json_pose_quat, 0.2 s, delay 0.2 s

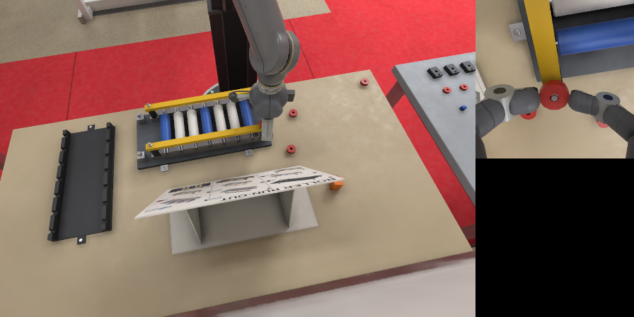R 563 28 943, -3 0 -100, -99 14 3, 26, tips 0 -26 158, 30 121 160, 0 23 160, -30 121 160. Base. Camera 988 -84 1594, -44 2 -90, 11 99 -3
{"arm": {"position": [0.563, 0.028, 0.943], "rotation": [0.009, 0.656, -0.755, -0.011], "gripper": 0.026, "thumb": [0.000, -0.026, 0.158], "index": [0.030, 0.121, 0.160], "middle": [0.000, 0.023, 0.160], "ring": [-0.030, 0.121, 0.160]}, "base": [0.000, 0.000, 0.000]}

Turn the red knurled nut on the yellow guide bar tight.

{"arm": {"position": [0.564, 0.028, 0.942], "rotation": [0.005, 0.351, -0.936, -0.013], "gripper": 0.008, "thumb": [0.000, -0.021, 0.155], "index": [0.030, 0.113, 0.167], "middle": [0.000, 0.015, 0.156], "ring": [-0.030, 0.114, 0.166]}}
